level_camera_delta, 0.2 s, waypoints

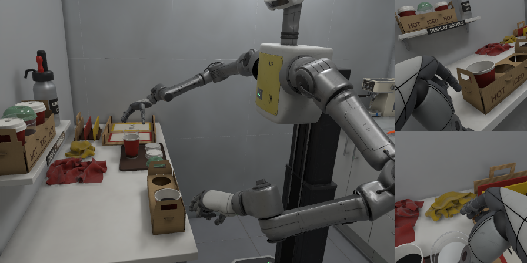R -344 487 1639, -20 77 -61, -95 0 32, 104, tips 9 -10 133, 25 111 135, 7 113 135, -12 113 132. L 36 542 828, -27 85 45, 92 37 -15, 47, tips 12 -8 134, 16 -94 136, 6 -47 81, -11 -36 72. Base. Camera 1505, 1 31 95, 100 -2 0

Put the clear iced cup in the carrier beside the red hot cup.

R499513495499498500500t500500501i501501500m500500500r500500500 L500500500500499500499t500499500i500501500m500501499r500500500 B500501500
